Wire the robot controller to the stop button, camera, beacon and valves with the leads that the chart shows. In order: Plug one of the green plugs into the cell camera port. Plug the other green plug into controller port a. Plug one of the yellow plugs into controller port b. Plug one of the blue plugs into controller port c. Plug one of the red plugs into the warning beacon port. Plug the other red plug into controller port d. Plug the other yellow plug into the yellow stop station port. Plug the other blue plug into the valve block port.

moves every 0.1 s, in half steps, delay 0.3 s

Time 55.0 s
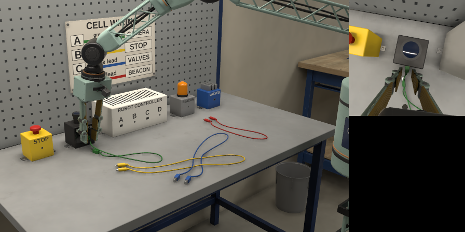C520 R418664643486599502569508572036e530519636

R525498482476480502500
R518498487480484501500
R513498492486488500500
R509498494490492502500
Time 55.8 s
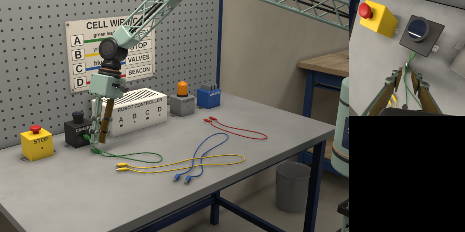C520 R428664637482595474548532582036e534510647

hold
hold
hold
hold
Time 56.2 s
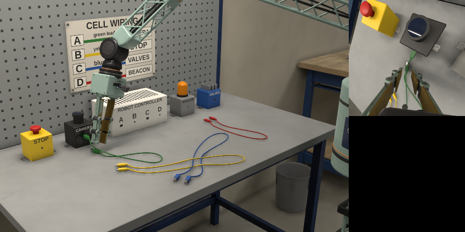C520 R428663636483594471546534582036e534510649

R501514496500500500482
R499528494
R499534492
R499530494
R499522496
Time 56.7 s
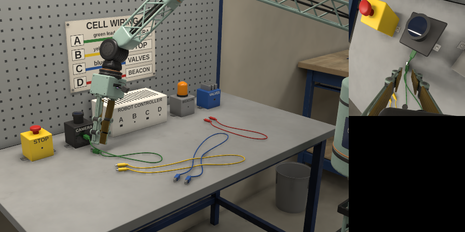C520 R429665636483594470546534582036e534511649

R498516498
R497508496
R494506491
R492508487
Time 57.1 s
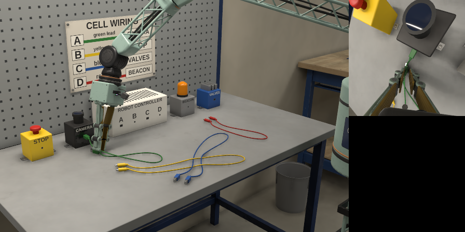C520 R428671635484594470546534582018e532516648

R492508487500500500500
R494510489
R494510491502500500500
R494508487511500494500
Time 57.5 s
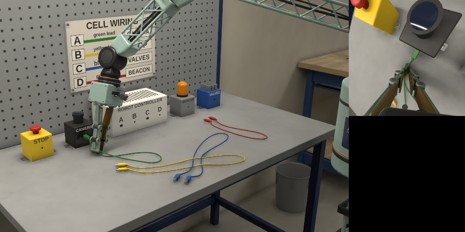C520 R427671633483594470546534582018e532517647

R493508485522500486495
R493508485528500483500
R494506491530500485500
R495506493530500485500
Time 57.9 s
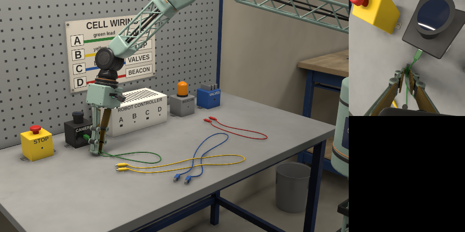C520 R426672631486596475546529584018e531519645

R497504494528500487500
R497504496519500491500
R500502498510500496493
R498502500502500500493
